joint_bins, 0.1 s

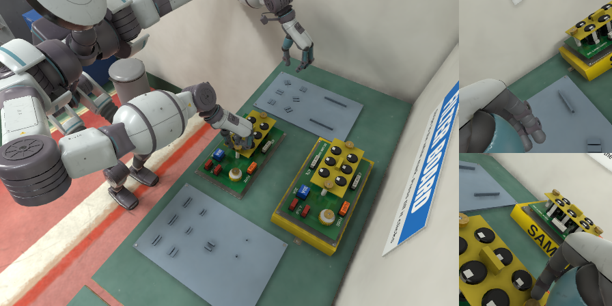R joints 144 29 -105 114 63 -62 73, 725 74 894, 3 1 -100, 93 37 3, 15, tips 22 34 153, 24 82 154, 9 56 87. L joints 148 81 -99 108 79 -67 30, 726 487 975, 1 -1 -100, -100 0 -1, 29, tips 22 -33 153, 34 -82 155, 9 -83 154. Torso joints 269. Base. Camera 1031 -477 1721, -31 50 -81, 84 54 2

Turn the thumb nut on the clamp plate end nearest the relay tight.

128 128 128 128 128 128 128 26 123 130 128 133 126 128 128 128 128 128 128 128 128 128 128 128 63 128 128 128 128 128 128 128 128 128 128 128 128 128
